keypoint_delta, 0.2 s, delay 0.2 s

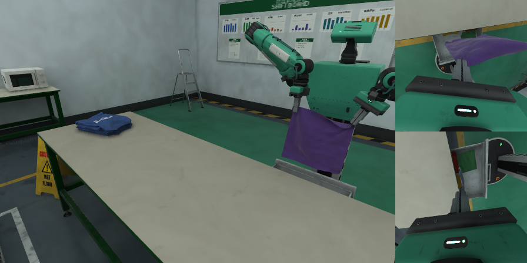R 496 318 1098, 0 100 1, 70 -1 72, 2. L 681 321 922, -26 93 27, -44 -36 82, 2. Base. Camera 1459, 0 37 93, 100 0 0

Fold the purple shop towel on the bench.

R501511502497500498503500505 L503510501502502497498498505 B500500500
